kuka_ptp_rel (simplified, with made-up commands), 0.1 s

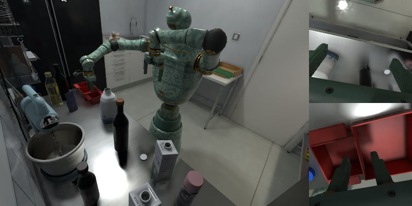R joints 90 54 -98 79 -119 89 -1, 538 -390 87, 1 -1 -100, 0 -100 1, 36. L joints 133 24 -100 118 150 -96 118, 344 56 326, 0 0 -100, 0 100 0, 110. Torso joints 323. Base. Camera 908 593 655, -63 -55 -56, -71 70 11

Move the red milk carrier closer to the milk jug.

R: PTP_REL {A1 -1.28, A2 -0.44, A3 0.10, A4 -0.48, A5 -0.01, A6 -1.34, A7 0.64}
